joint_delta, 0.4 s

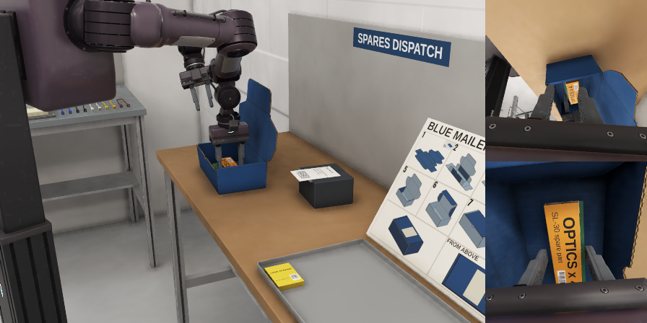R joints 82 6 -115 67 -63 2 87, 516 -25 897, 0 0 -100, -91 41 0, 55. L joints 83 32 -91 52 -80 27 -19, 588 187 1029, -13 -46 -88, 78 -59 20, 34. Torso joints 856. Base. Camera -430 -1201 1447, 61 72 -34, 76 -65 -3

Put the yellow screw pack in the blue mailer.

R517512513524483502507500 L500501500501500500501500 B500500500
